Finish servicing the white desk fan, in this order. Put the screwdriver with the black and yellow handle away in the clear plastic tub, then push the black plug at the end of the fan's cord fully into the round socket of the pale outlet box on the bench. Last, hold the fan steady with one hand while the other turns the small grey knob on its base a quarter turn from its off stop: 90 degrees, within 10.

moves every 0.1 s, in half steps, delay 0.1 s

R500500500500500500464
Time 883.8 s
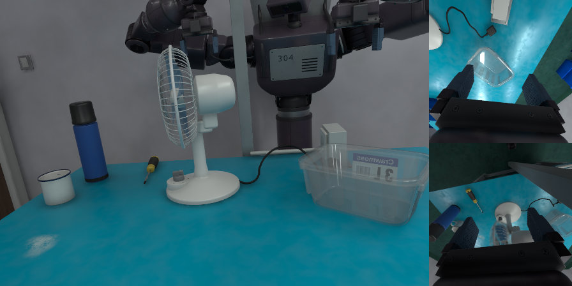C515 R489499522500600500599500486094e428477579 L586509454499600500599501487094e671476473

R489510495
R474526484500498500500
R454546475501496498500
R439562469498496499500
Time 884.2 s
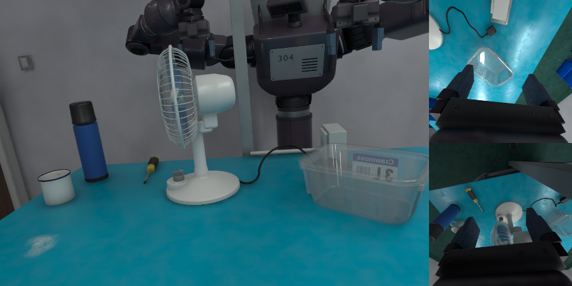C515 R485503520500600500599500487083e427479580 L586509454499600500599501487094e671476473

R431572473497496500500
R430578477497494500500
R434582483494494501500e495550545
R435586491492494501500
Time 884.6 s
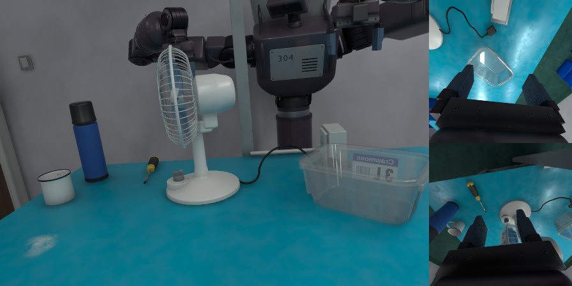C515 R470519514501600499600499491058e425490586 L586509454499600500599501487094e671476473

R436586497490494503500
R437588499489494502500
R437588502490494500500
R436588504492494501500e511544550
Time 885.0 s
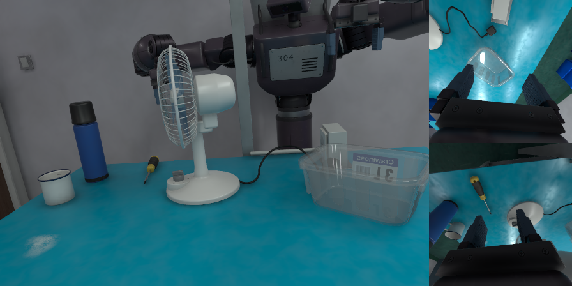C515 R456539514500600492600500496058e426502597 L586509454499600500599501487094e671476473

R435586505494494501500
R434584507494496501500
R440578509494498501500
R451570507496498499500
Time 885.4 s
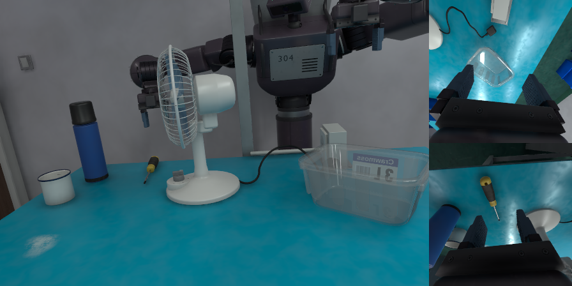C515 R442557516500599488600500500058e429511606 L586509454499600500599501487094e671476473

R466562503
R480556498497498500500
R490538497
R496514499500500500500
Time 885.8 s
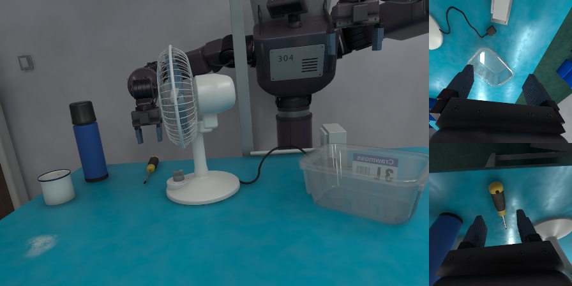C515 R436571516500599486600500501058e430516609 L586509454499600500599501487094e671476473

hold
hold
R501504498
R501518498
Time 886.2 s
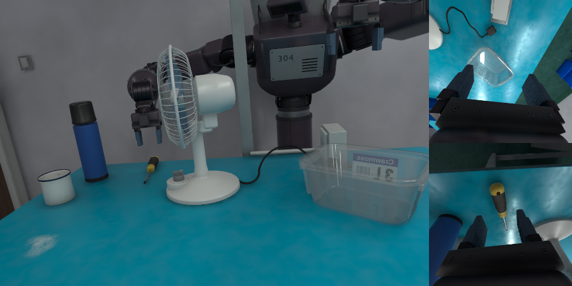C515 R435571516500599486600500501058e430516609 L586509454499600500599501487094e671476473

R501536496
R499556494
R497568493
R499558494
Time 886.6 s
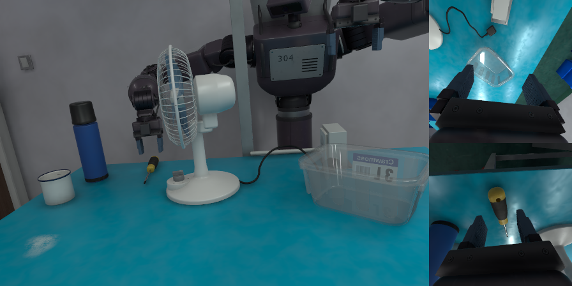C515 R435579516500599487600500501058e430518607 L586509454499600500599501487094e671476473

R499542494500498500500e498506489
R500530497e497498490
R500520497
R501510498
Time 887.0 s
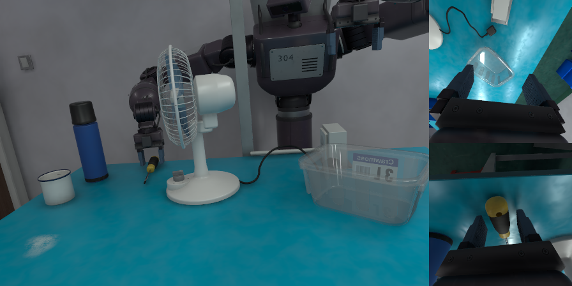C515 R435590515500599487600500502058e430521605 L586509454499600500599501487094e671476473

R500504500
hold
R500500500500500500460
R500500500500500500460
R500500500500500500460
hold
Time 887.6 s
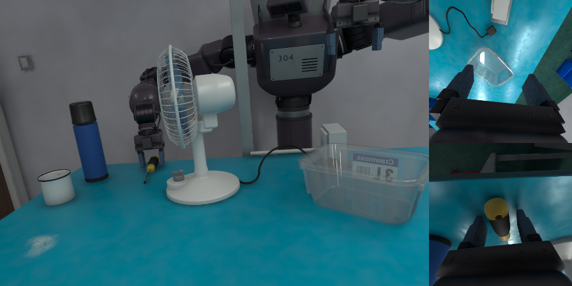C515 R435590514500599487600500502058e430521604 L586509454499600500599501487094e671476473

hold
R500500500500500500460
R500500500500500500467
hold
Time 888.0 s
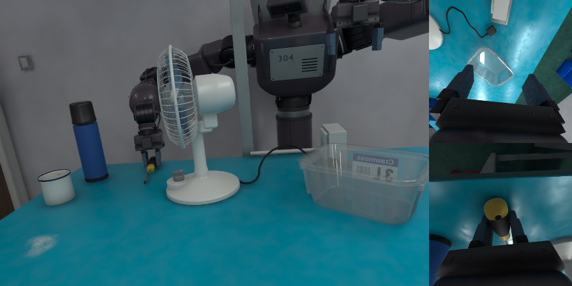C515 R435590514500599487600500502033e430521604 L586509454499600500599501487094e671476473

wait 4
R500482500
R502460501 L497500500499500502460
R509438501500502500500 L489500505497496508460
R522426501501506498500 L479504509495492514460
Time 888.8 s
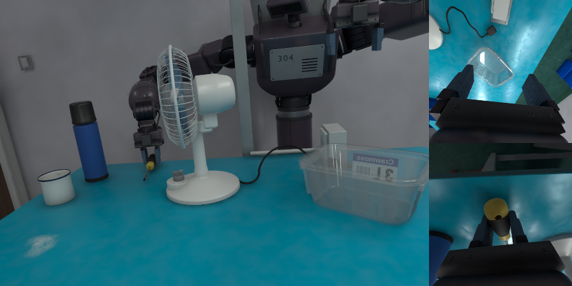C515 R435586514500599487600500502032e430519605 L586509454499600500599501487094e671476473

R553438494505514493500 L466506513494488523500
R588456486508522489500 L456508518492486529460
R605466484509520484500e491500457 L450508519491484530473
R606466485508510481500e491504457 L449508520491484530500
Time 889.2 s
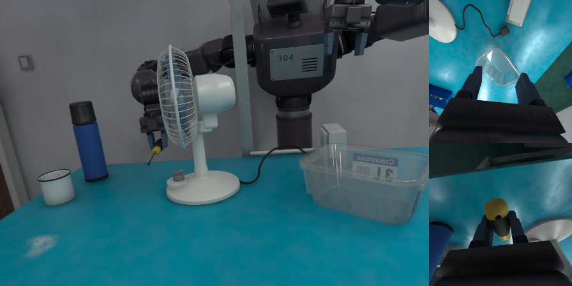C515 R446574513503599489600496492032e428513602 L579510457484599495599516495058e672479473

R607464490506494477500e495504452 L448506522491484533500
R607456490503482475500e495504455 L448506522491486533500
R606450492501472471500 L447506523494486533500
R602446494499464470500 L444506524494486533500
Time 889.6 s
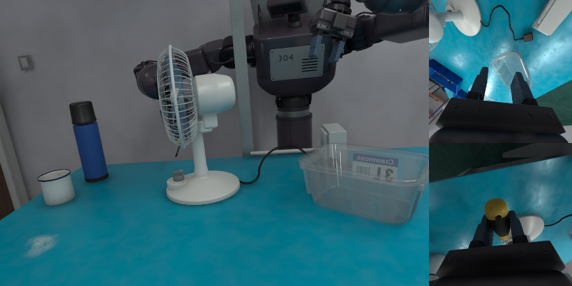C515 R469565510518598494598481493032e426514592 L568512461462591486592539504045e671483472

R599440492498464472500 L444506524493486534500
R594434488497468473500 L444506524493486534500
R584426481496474475500 L444506524496486534500
R576420476493482478500 L441506524496486534500e471534489
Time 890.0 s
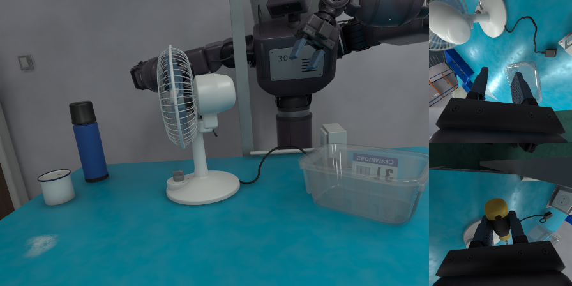C515 R488554508536593500592464514032e426514580 L557513466445581478581558510045e668489470

R566418469494486484500 L441506524496486534500
R560420467494486488500e511512415 L443504526496488534500
R558420463494488488500e524540404 L444506524496488534500
R558422460494488488500e531536397 L445506522496488534500
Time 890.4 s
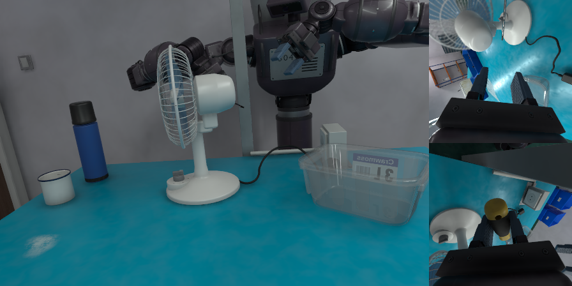C515 R506535502549587502583453529032e427515564 L543514473428562468560578517045e660498468

R549430466494490491500e528512409 L453500521496490529500
R537446475496494495500e520498433 L467500516498494520500
R519472487498496496500e513496465 L483500507499496512500
hold
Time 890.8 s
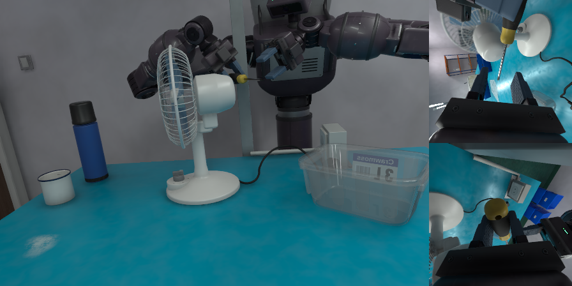C515 R516521494554584503578449536032e432519545 L533515477420546462542589519045e651510466

R500500500
hold
hold
hold
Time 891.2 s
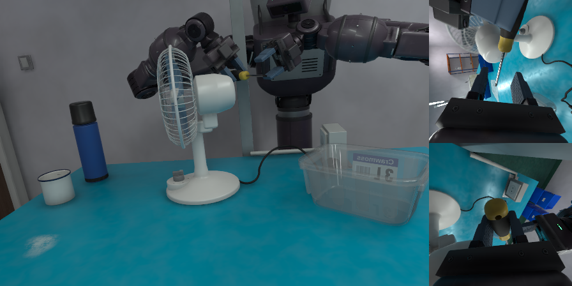C515 R517520494555584503577448537032e433519543 L533514477419544461540590519045e651511467

L483508493
L468518487
L462522485498498499500
L465518487
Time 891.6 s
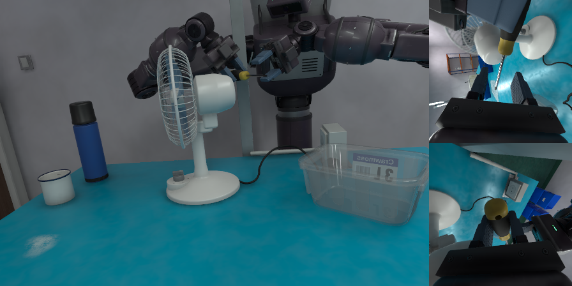C515 R517520494555584503577448537032e433519544 L529516476419544461540590519045e648513466

L471514489
L480510491
L491506496
hold
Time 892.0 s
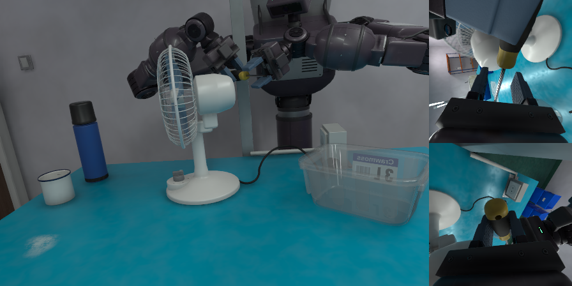C515 R517520494555584503577448537032e433519544 L523520473420544460540590519045e642515466

L500500500
L500500500500500500460
L500500500500500500460
L500500500500500500460
L500500500500500500460
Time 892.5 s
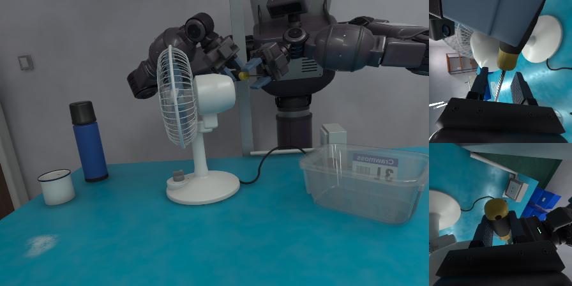C515 R517520494555584503577448537032e433519544 L522520473420544460540590519044e642515466

L500500500500500500470
hold
hold
hold
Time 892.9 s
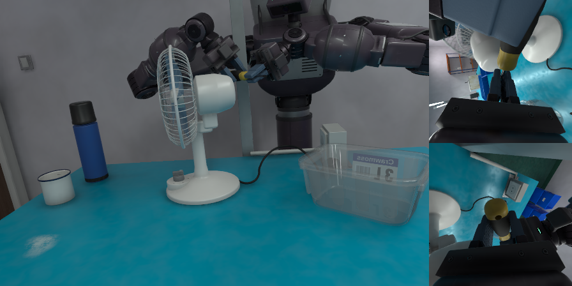C515 R517520494555584503577448537032e433519544 L522520473420544460540590519005e642515466

hold
hold
R500500500500500500523
hold
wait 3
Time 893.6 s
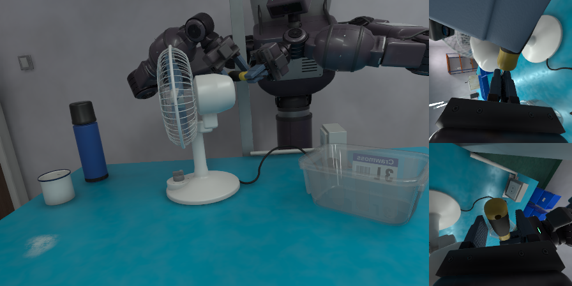C515 R517520494555584503577448537055e433519543 L522520473420544460540590519005e642515466

hold
R493488500
R478468499
R462460505501502498500
R446470518505508493500
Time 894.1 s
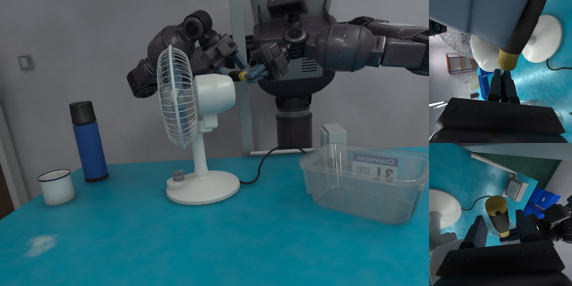C515 R515517493555584503577448537055e432517544 L522520473420544460540590519005e641515466

R440496529508512489489e480516577 L506504495501500498500
R447526536510514485500e489548585 L516512482503500492500
R456546538510514483500 L525518471505500489500
R456556542510516483500 L536524459509500484500
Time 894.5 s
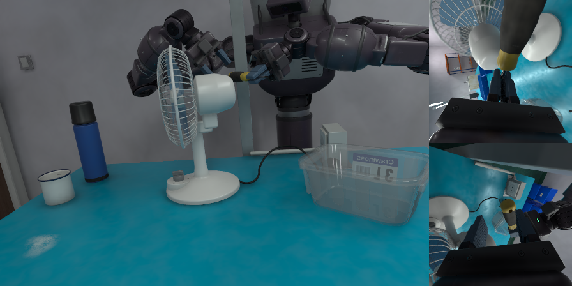C515 R503515499561579502576441528055e429520559 L524521471421546461542589519005e644514466

R452564544513520482500 L550532443512502476500
R446572538517522483500 L560538430514502470500
R442580527523526482500 L565542426515502469500
R437584509528530481500 L568544425516502467500
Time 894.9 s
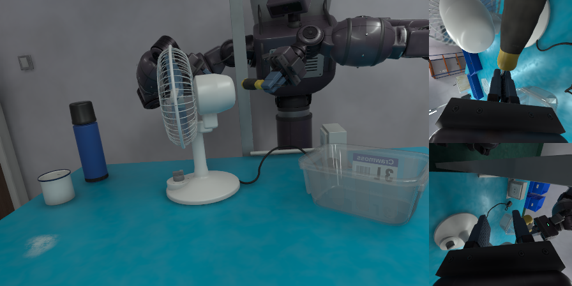C515 R493528508572570499569429512044e432536580 L534528459429561465556579525005e653508467

R438586490533532484500 L569540424515500469500
R439584472538534488500e508510520 L570540422515500469500
R441582456541534490500 L569542424515502469500
R446574442543534491500 L567540423515502469500
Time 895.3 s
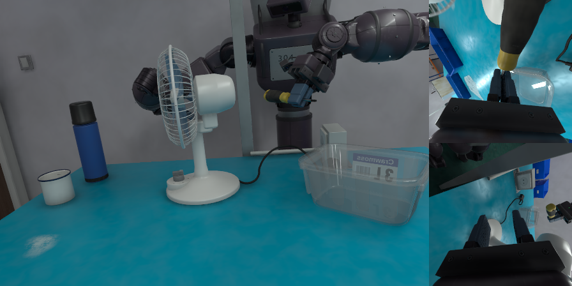C515 R479547507580560497558422478044e436543592 L549537443446580473573560532005e660502468

R450570433545534492500 L567540423516502467500
R452562422546534494500 L569540424514502466500
R454554413546532491500 L568540425515502469500
R459540405545532488500 L568542425515502469500
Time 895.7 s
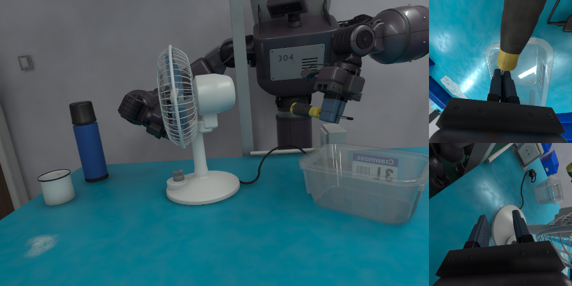C515 R468563494583556496543433440044e435544582 L563546426466593484585537536005e659500467

R464530399546532486500 L565546426515504469500
R468516394545530485500 L554546438513504475500
R471504389543528481500 L537548458509502484500
R477492388540528482500 L521538478504502491500
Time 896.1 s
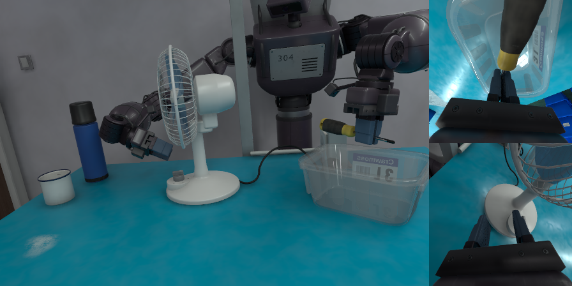C515 R460570476587550494522452415044e438545560 L576555412485599494592516536005e652501466

R483486390538526481500 L507518493
R486480399533522482500
R492478418524516483500
R496484443515510489500
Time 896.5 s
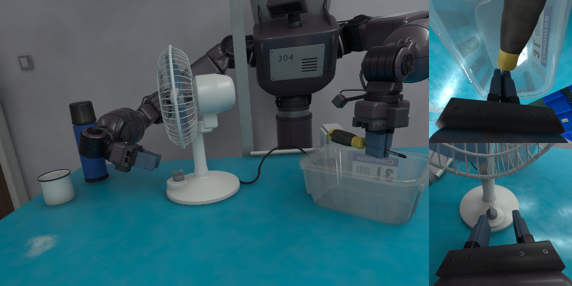C515 R454568450592537489496481402044e446541534 L579561407491600496593510536005e649504466

R501492471508506496500
hold
hold
R500498500
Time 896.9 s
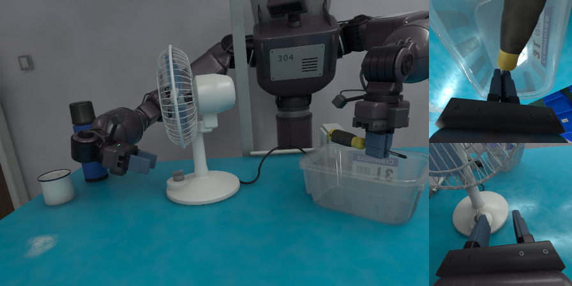C515 R454566443593534487490489401044e450538525 L580561407491600496593510536005e649504466

L500510500500498500500
L498528503
L497552505500498500500
L498574503
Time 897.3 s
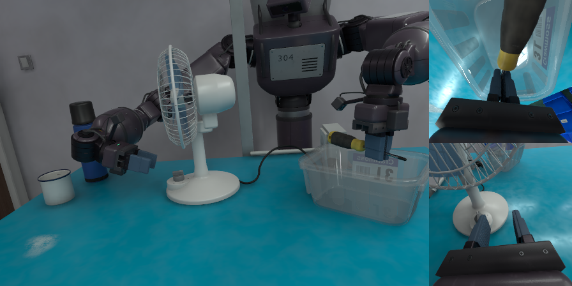C515 R453566443593534487490488401044e450538525 L579563408491600496593510537005e649505466

L499582502
L500578500
L500564500
L500548500
